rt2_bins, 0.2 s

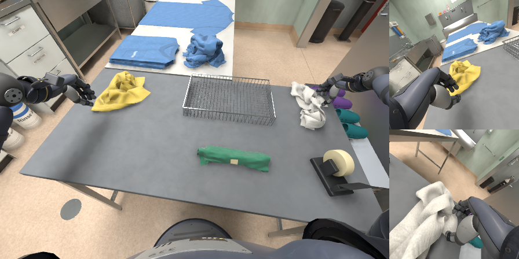R 605 -630 856, 4 2 -100, 98 -22 3, 48, tips 14 16 124, 21 79 126, 4 78 125, -13 79 121, -28 80 110. L 559 302 982, 17 -25 -95, -98 0 -18, 12, tips 15 -34 124, 21 -60 126, 4 -60 125, -13 -61 121, -27 -63 109. Base. Head -6 54. Camera 122 -7 1371, 58 -6 -81, -10 -99 0

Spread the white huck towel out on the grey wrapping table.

0 128 128 128 128 128 128 127 130 128 128 128 128 128 128 128 128 128 128 128 128 128 128 128 128 128 128 128 128 222 128 128 128 128 128 128 128 128 128 128 128 128 128 128 128 128 128 128 128 128
